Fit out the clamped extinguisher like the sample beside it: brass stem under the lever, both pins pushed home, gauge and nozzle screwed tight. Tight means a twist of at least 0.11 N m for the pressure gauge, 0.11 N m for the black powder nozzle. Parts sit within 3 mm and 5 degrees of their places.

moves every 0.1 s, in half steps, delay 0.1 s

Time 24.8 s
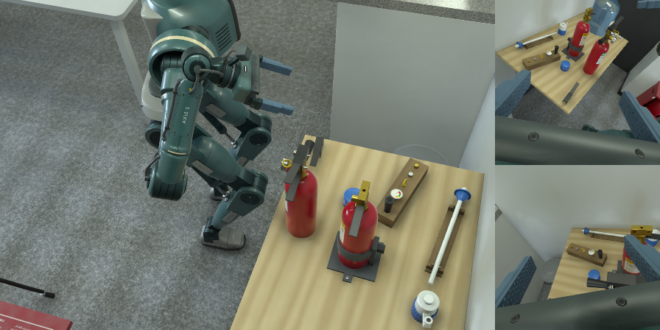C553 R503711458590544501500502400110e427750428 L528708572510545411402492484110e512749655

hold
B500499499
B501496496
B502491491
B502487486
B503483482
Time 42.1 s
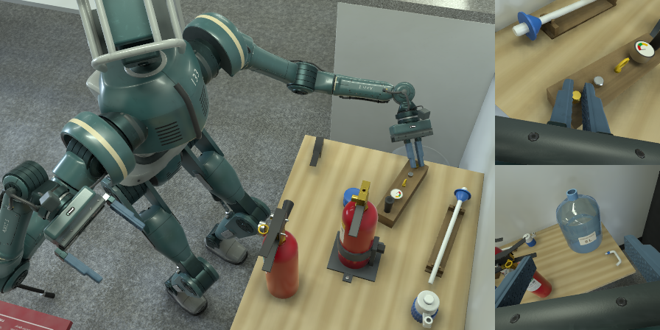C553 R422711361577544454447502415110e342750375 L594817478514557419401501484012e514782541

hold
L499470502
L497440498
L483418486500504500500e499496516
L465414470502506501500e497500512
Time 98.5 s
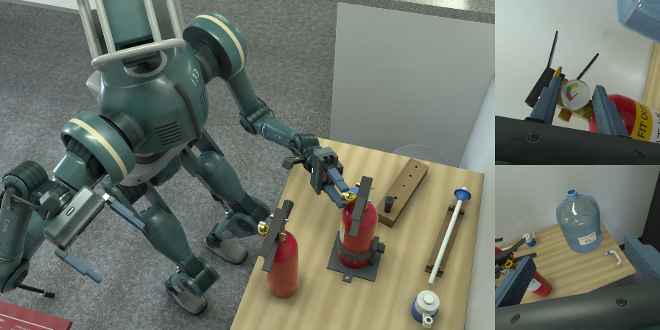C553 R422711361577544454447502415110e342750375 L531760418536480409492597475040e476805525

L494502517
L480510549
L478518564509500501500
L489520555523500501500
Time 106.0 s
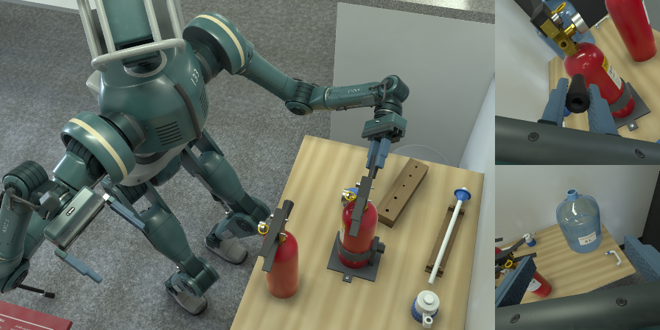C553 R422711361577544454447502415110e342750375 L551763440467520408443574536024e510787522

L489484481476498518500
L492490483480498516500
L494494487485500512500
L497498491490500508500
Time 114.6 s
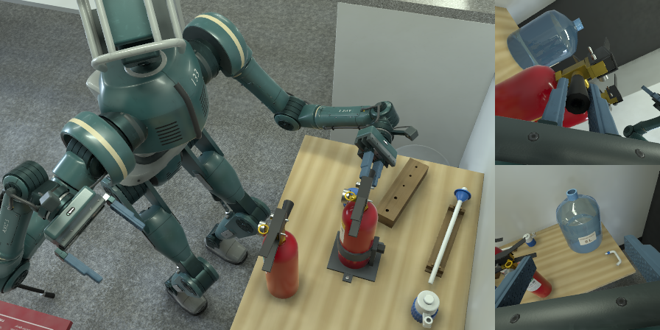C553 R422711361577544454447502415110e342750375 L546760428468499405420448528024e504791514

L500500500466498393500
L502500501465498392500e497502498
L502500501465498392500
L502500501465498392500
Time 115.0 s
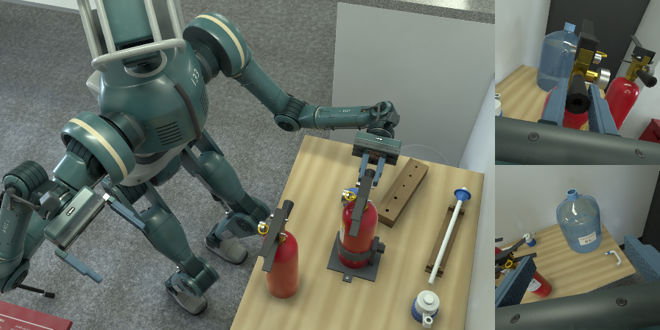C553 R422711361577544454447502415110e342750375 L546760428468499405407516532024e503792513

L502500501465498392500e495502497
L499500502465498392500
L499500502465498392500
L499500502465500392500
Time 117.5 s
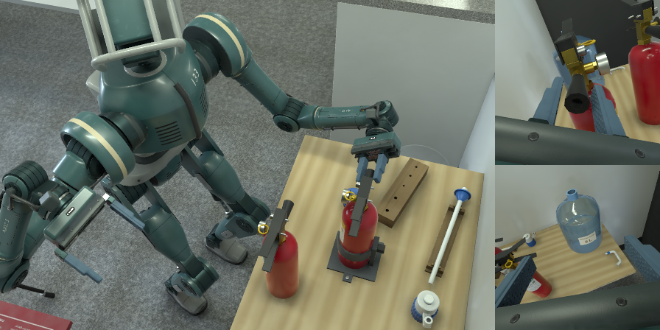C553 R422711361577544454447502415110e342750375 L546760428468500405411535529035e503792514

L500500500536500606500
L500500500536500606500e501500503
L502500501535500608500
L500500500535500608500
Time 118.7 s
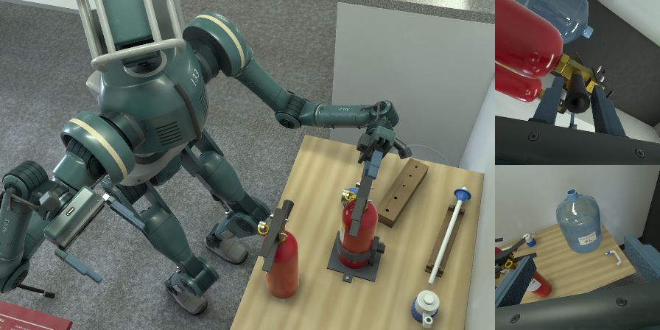C553 R422711361577544454447502415110e342750375 L546760429468499405547413485035e505791517

L500500500535500608500
L500500500535500608500e503500507
L500500500536500606500
L500500500536500606500
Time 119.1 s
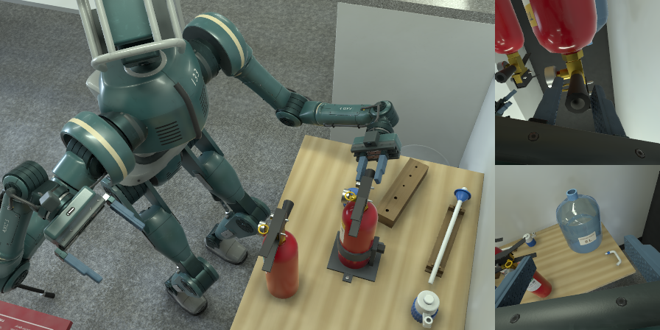C553 R422711361577544454447502415110e342750375 L546760428468499405592476470035e505791518

L500500500535500608500e505498508
L500500500535500608500
L500500500533500600500
L500500500521500563500e502498504
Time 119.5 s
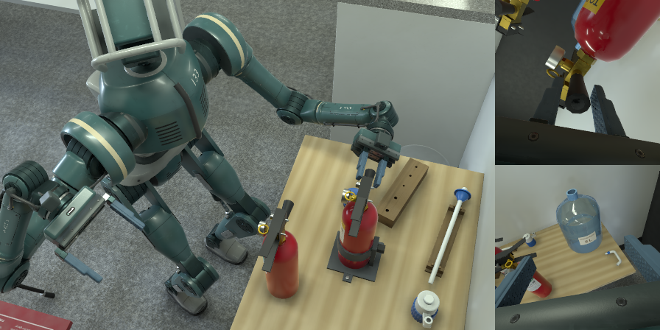C553 R422711361577544454447502415110e342750375 L546760428469499405580554473035e507790520

L500500500507500526500
L498500499501500506500
hold
hold
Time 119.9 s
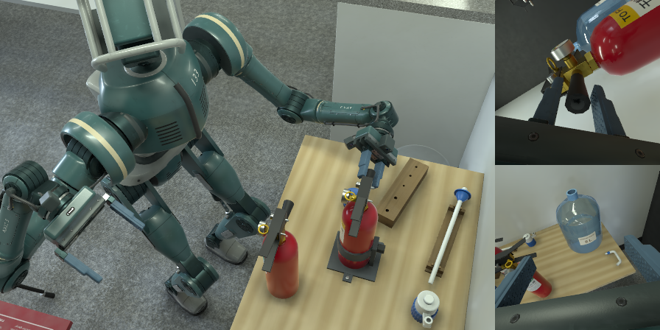C553 R422711361577544454447502415110e342750375 L546760428469499405568570477035e506790520

L502500501500500500465
hold
hold
hold
L500500500498500492500
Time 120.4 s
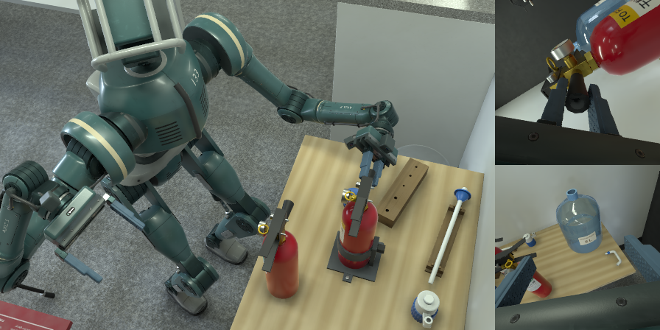C553 R422711361577544454447502415110e342750375 L546760428469499405567570477024e506790520

L500500500486500455500
L500500500472500418500
L500500500466500397500e493504488
L500500500466500393500
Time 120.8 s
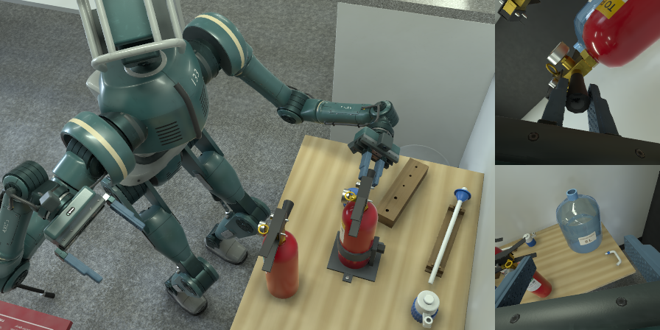C553 R422711361577544454447502415110e342750375 L546760428468499405588536470024e506790519

L500500500465498392500
L500500500465498392500e495504492
L500500500465498392500
L500500500465498392500
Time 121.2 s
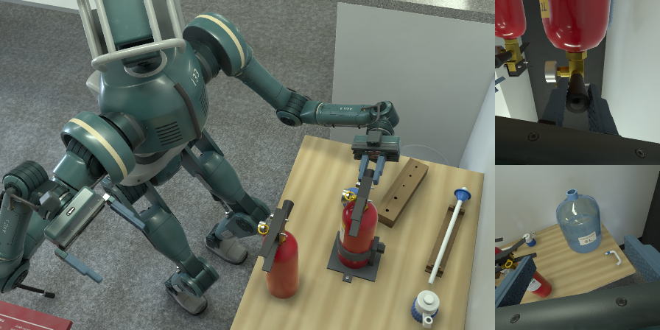C553 R422711361577544454447502415110e342750375 L546760428468499405585457471024e505791517

L500500500465498392500e494502491
L500500500465498392500
L500500500465500392500
L500500500465500392500
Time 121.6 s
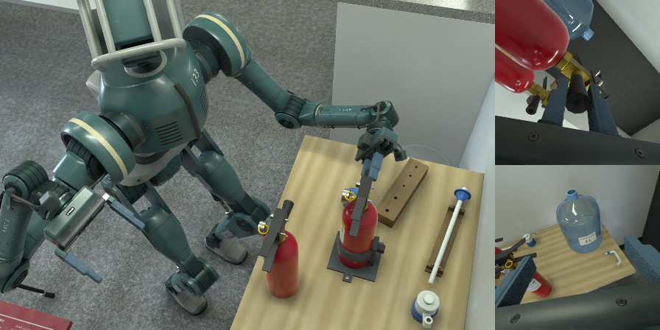C553 R422711361577544454447502415110e342750375 L546760428469499405529405492024e504791516

L500500500466500393500e497502493
L500500500466500393500
L500500500468500391500
L500500500468498391500e498500496
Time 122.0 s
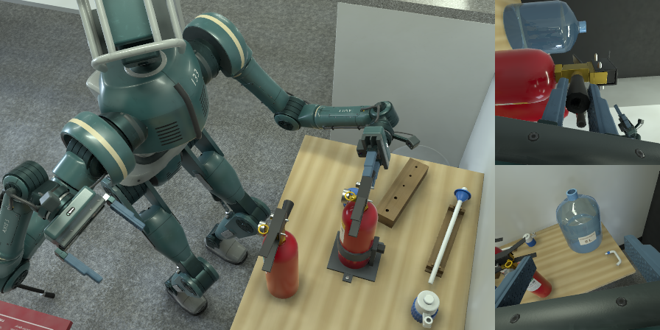C553 R422711361577544454447502415110e342750375 L546760428468498405455412517024e504791515

L500500500466498390500
L500500500465498392500
L500500500466498393500e498502496
L500500500466498393500
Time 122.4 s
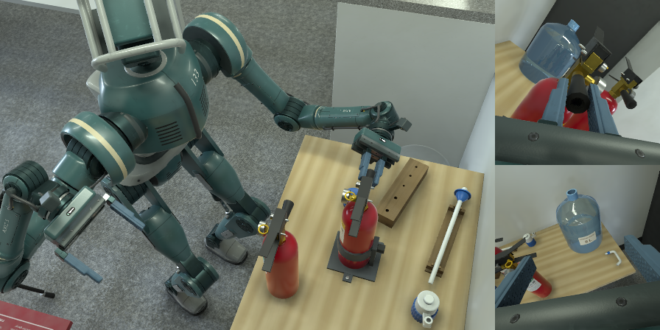C553 R422711361577544454447502415110e342750375 L546760428468498405408475532024e503792514

L500500500465498392500
L500500500465498392500e497502498
L500500500465498392500
L500500500465498392500
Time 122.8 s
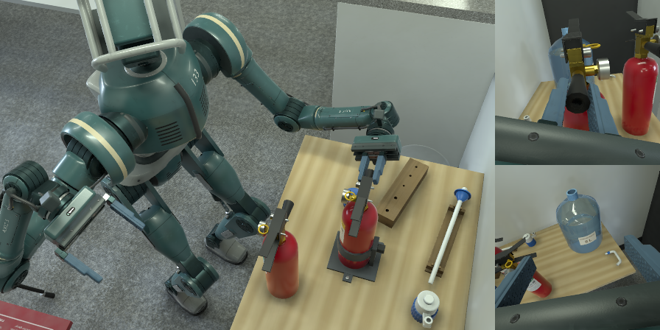C553 R422711361577544454447502415110e342750375 L546760428468499405420553527024e503792513

L500500500465498392500e496502495
L500500500465500392500
L499500502465500392500
L499500502468500399500
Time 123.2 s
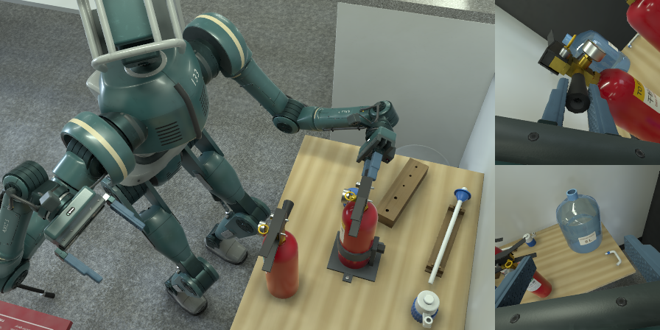C553 R422711361577544454447502415110e342750375 L546760428469499405491600502024e503792512

L499500502480500435500e500498496
L499500502493500474500
hold
hold
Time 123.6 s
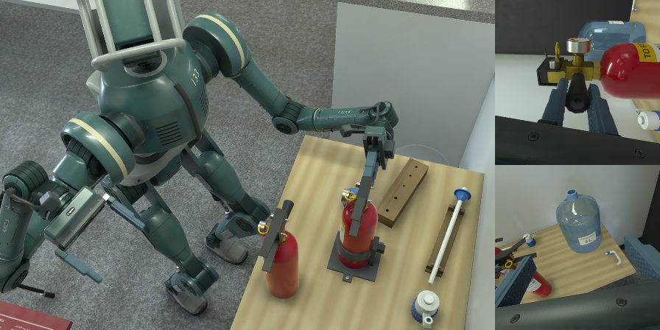C553 R422711361577544454447502415110e342750375 L546760428469498405520598492024e502792512

L499500502503500499511
hold
hold
hold
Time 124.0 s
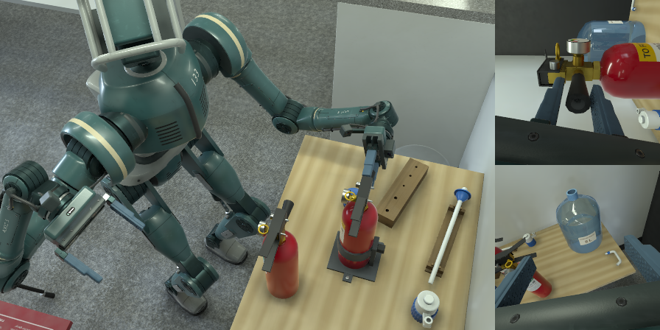C553 R422711361577544454447502415110e342750375 L546760429469499405521598492035e502792512

L501500498503500509500
L501500498515500543500
L502500501526500581500
L502500501534500603500e500500500
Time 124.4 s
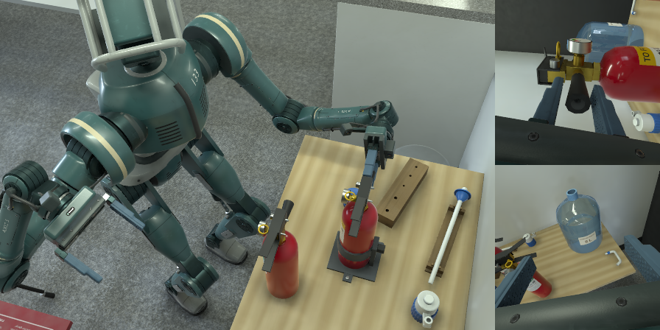C553 R422711361577544454447502415110e342750375 L546760428469500405501600500035e503792513

L500502500535500608500
L498500499535500608500
L500500500535500608500
L500500500535500608500e500500500
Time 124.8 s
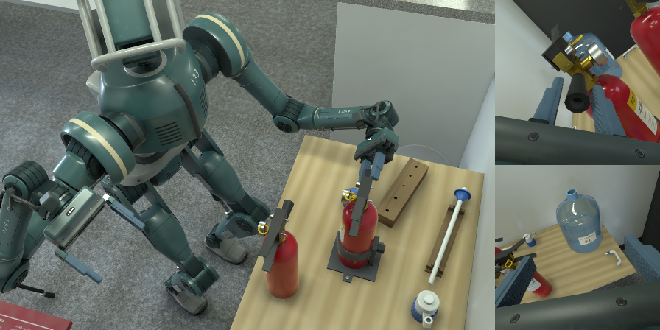C553 R422711361577544454447502415110e342750375 L546760428469499405425562524035e503792513

L500500500535500608500
L500500500535500608500
L500500500536500606500e501500503
L500500500536500606500
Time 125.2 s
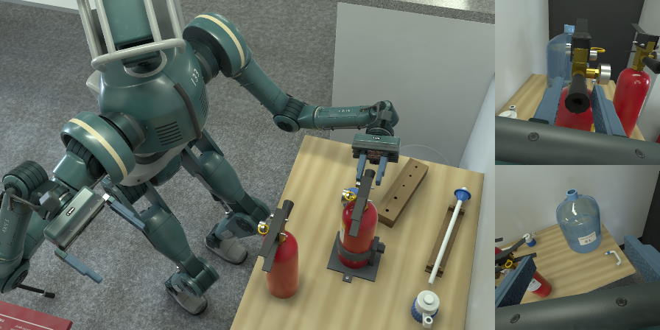C553 R422711361577544454447502415110e342750375 L546760428469499405405495531035e503792514

L500498500535500608500
L500500500535500608500
L500502500535500608500e499500502
L500500500536500606500
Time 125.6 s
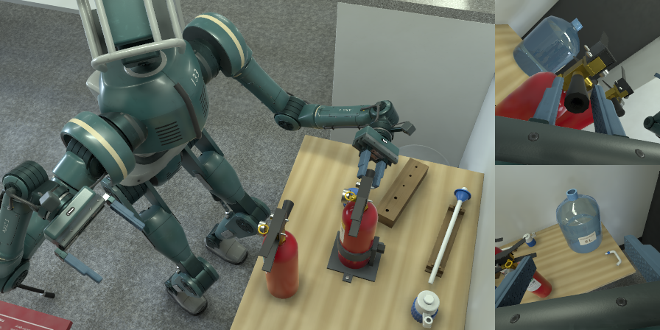C553 R422711361577544454447502415110e342750375 L546760428468499405439424521035e504791515

L500500500536500606500
L500500500536500606500e501500506
L499500502535500608500
L500500500535500608500
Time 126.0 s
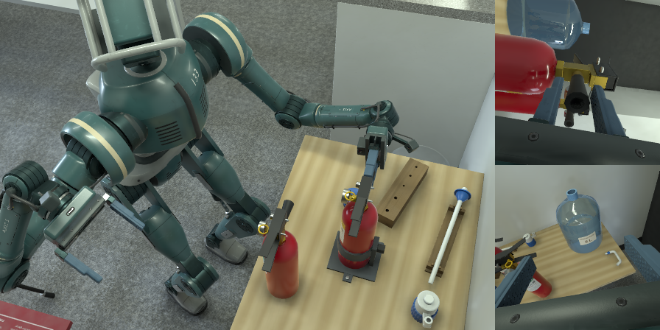C553 R422711361577544454447502415110e342750375 L546760428468500405520402494035e504791516

L500500500535500608500e501500506
L500500500536500606500
L500500500536500606500
L500500500536500606500e501498506
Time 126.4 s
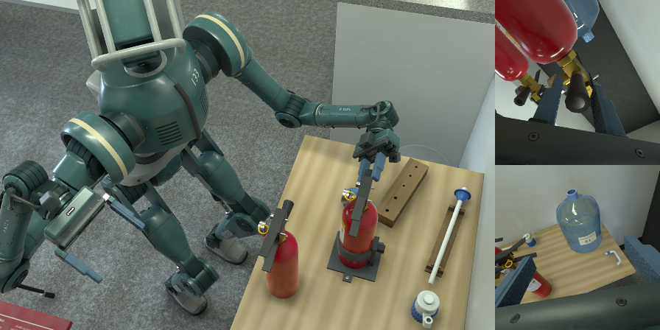C553 R422711361577544454447502415110e342750375 L546760428468500405575439475035e505791517

L500500500535500608500
L500500500535500608500
L500500500535500608500e505500508
L500500500536500606500
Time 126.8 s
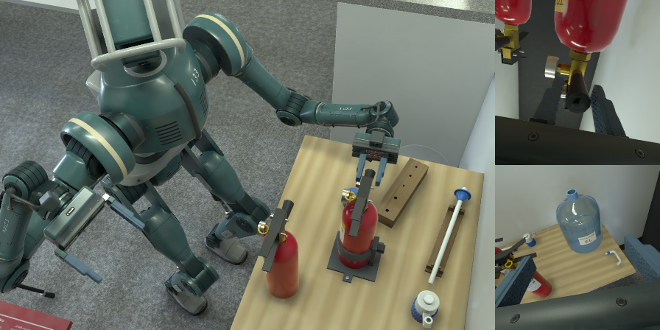C553 R422711361577544454447502415110e342750375 L546760428468499405594516469035e506790519

L500500500533500600500
L500498500521500563500
L500500500507500526500e497500498
L500500500501500506500
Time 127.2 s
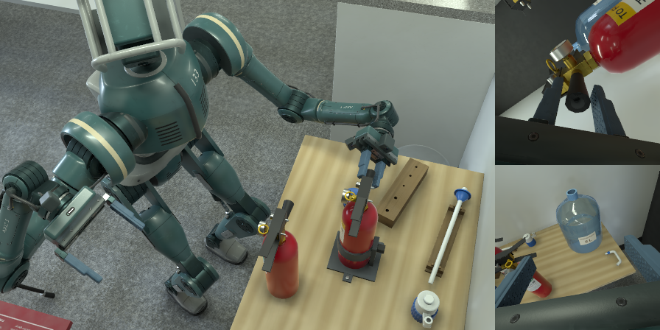C553 R422711361577544454447502415110e342750375 L546760428468499405568570477035e507790520

hold
hold
L500500500501500498465
hold
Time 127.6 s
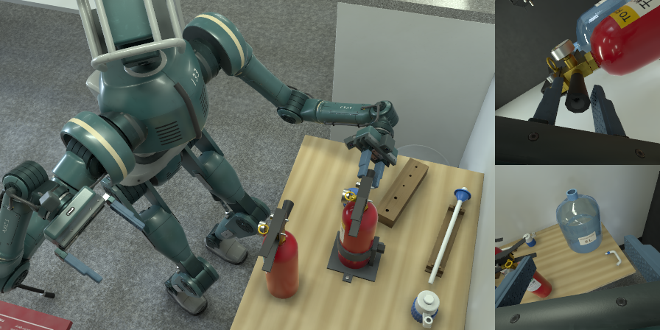C553 R422711361577544454447502415110e342750375 L546760428469499405567570477035e506790520

hold
hold
L500500500497500493500
L500500500485500457500
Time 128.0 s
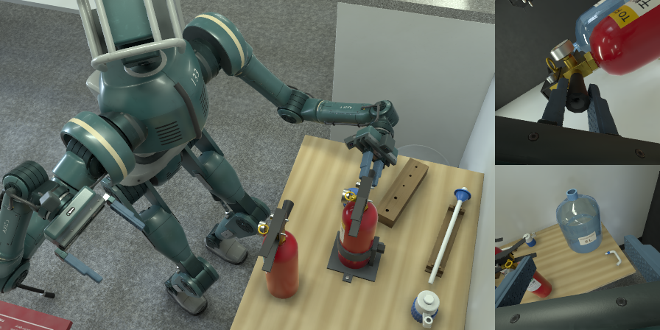C553 R422711361577544454447502415110e342750375 L546760428469500405568570477024e506790520

L500500500472500418500
L500500500466500397500e493506488
L500500500465500392500
L500500500465500392500
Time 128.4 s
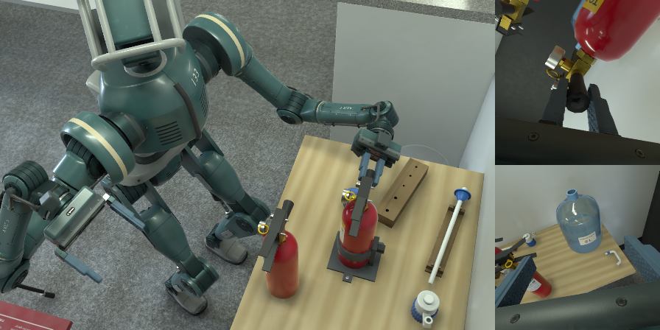C553 R422711361577544454447502415110e342750375 L546760428468499405595506468024e505791518

L500500500465498392500e495502492
L500500500465498392500
L500500500465498392500
L500500500465498392500e495502492
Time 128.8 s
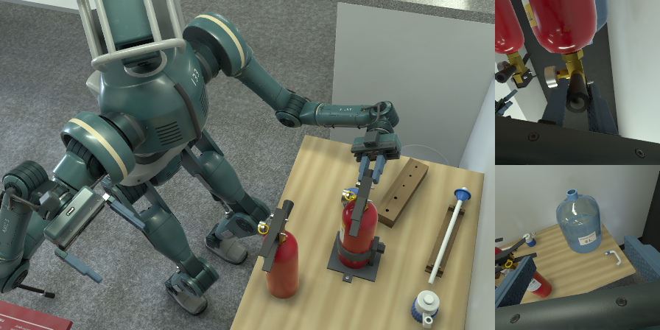C553 R422711361577544454447502415110e342750375 L546760428468499405575439475024e505791517

L500500500466500393500
L500500500466500393500
L499500502465500392500e497502493
L499500502465500392500
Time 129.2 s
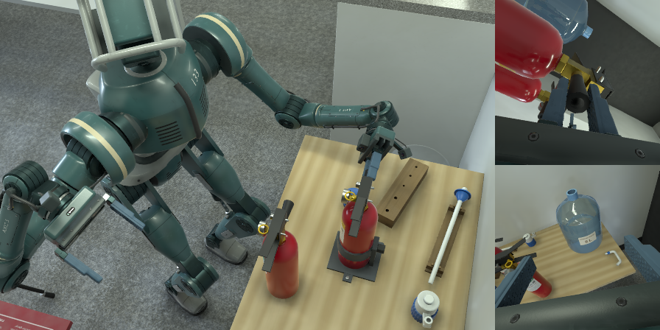C553 R422711361577544454447502415110e342750375 L546760428469499405510401498024e504791515

L499500502465500392500
L499500502468500391500e499500494
L499500502468498391500
L499500502465498392500
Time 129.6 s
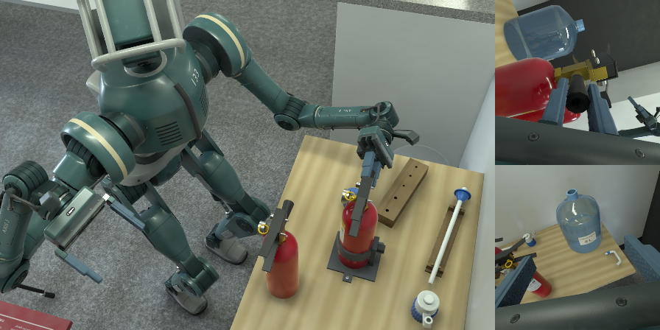C553 R422711361577544454447502415110e342750375 L546760428468499405439424522024e503792514

L499500502465498392500
L501500503468498391500e498500496
L501500503468498391500
L501500503465498392500
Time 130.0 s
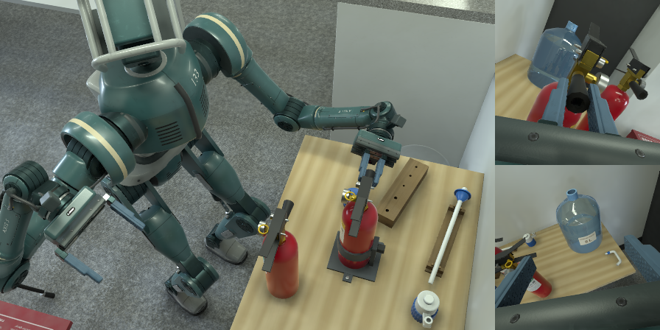C553 R422711361577544454447502415110e342750375 L546760428468499405405495532024e503792513

L501500503465500392500
L501500503465498392500e498502496
L501500503465498392500
L501500503465500392500
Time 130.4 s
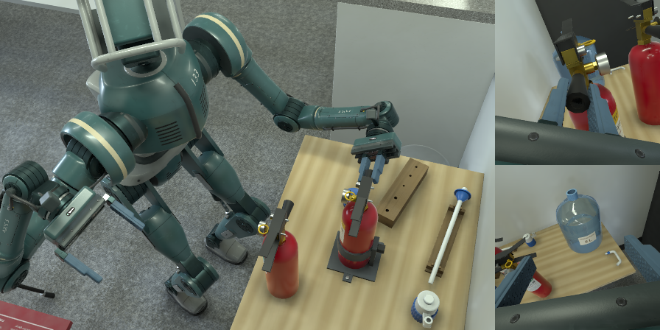C553 R422711361577544454447502415110e342750375 L546760428468499405432570522024e503792513

L501500503465500392500e498500496
L501500503465500392500
L501500503469500400500
L501500503480500435500
